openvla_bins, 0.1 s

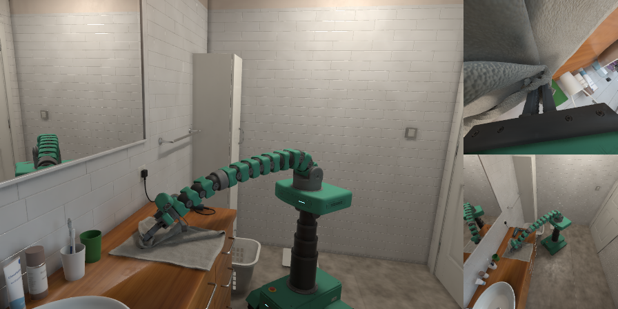R -345 332 1207, -68 63 -36, 36 -14 -92, 8. Camera 799, 3 -98 -20

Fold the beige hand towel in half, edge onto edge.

128 128 128 128 128 128 4
